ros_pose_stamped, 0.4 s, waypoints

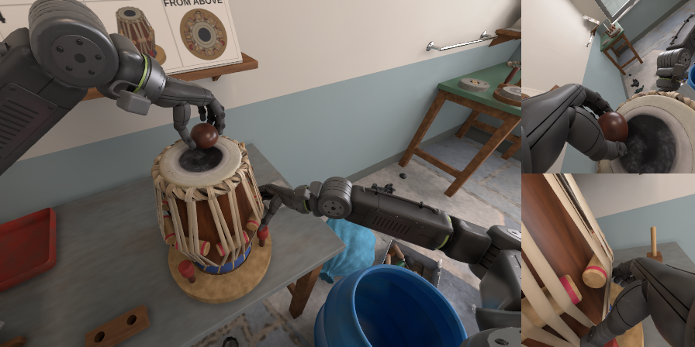R 466 -85 848, -11 81 -57, 99 14 1, 81, tips 13 -11 103, 18 89 104, 3 90 105, -10 90 102, -24 88 85. L 482 -8 1072, 7 -12 -99, -49 86 -14, 42, tips 12 -10 104, 18 -64 105, 4 -66 105, -11 -61 102, -24 -60 92. Base. Head -14 43. Camera 134 -21 1290, 71 -18 -68, -24 -97 0
right_pose: {position: {x: 0.4661, y: -0.0850, z: 0.8475}, orientation: {x: -0.581, y: -0.669, z: -0.306, w: 0.348}}
right_gripper: {position: 0.0806}
right_thumb: {thumb_x: 0.0129, thumb_y: -0.0109, thumb_z: 0.1028}
right_index: {index_x: 0.0181, index_y: 0.0890, index_z: 0.1039}
right_middle: {middle_x: 0.0031, middle_y: 0.0897, middle_z: 0.1054}
right_ring: {ring_x: -0.0103, ring_y: 0.0905, ring_z: 0.1022}
right_little: {little_x: -0.0237, little_y: 0.0883, little_z: 0.0855}
left_pose: {position: {x: 0.4819, y: -0.0080, z: 1.0717}, orientation: {x: -0.257, y: 0.964, z: -0.067, w: 0.017}}
left_gripper: {position: 0.0421}
left_thumb: {thumb_x: 0.0117, thumb_y: -0.0104, thumb_z: 0.1043}
left_index: {index_x: 0.0181, index_y: -0.0638, index_z: 0.1054}
left_middle: {middle_x: 0.0037, middle_y: -0.0663, middle_z: 0.1052}
left_ring: {ring_x: -0.0106, ring_y: -0.0612, ring_z: 0.1021}
left_little: {little_x: -0.0235, little_y: -0.0601, little_z: 0.0920}
base: {forward: 0.0000, left: 0.0000, turn_left: 0.000}
head: {pan: -0.245, tilt: 0.748}

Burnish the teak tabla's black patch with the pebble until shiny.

right_pose: {position: {x: 0.4655, y: -0.0842, z: 0.8480}, orientation: {x: -0.581, y: -0.669, z: -0.306, w: 0.348}}
right_thumb: {thumb_x: 0.0131, thumb_y: -0.0107, thumb_z: 0.1029}
right_index: {index_x: 0.0181, index_y: 0.0888, index_z: 0.1040}
right_middle: {middle_x: 0.0031, middle_y: 0.0895, middle_z: 0.1056}
right_ring: {ring_x: -0.0102, ring_y: 0.0904, ring_z: 0.1022}
right_little: {little_x: -0.0238, little_y: 0.0878, little_z: 0.0860}
left_pose: {position: {x: 0.4520, y: 0.0418, z: 1.0693}, orientation: {x: -0.257, y: 0.964, z: -0.070, w: 0.019}}
left_gripper: {position: 0.0272}
left_thumb: {thumb_x: 0.0134, thumb_y: -0.0454, thumb_z: 0.0943}
left_index: {index_x: 0.0171, index_y: -0.0463, index_z: 0.1014}
left_middle: {middle_x: 0.0042, middle_y: -0.0555, middle_z: 0.1024}
left_ring: {ring_x: -0.0106, ring_y: -0.0573, ring_z: 0.1015}
left_little: {little_x: -0.0235, little_y: -0.0599, little_z: 0.0920}
base: {forward: 0.0001, left: -0.0001, turn_left: 0.000}
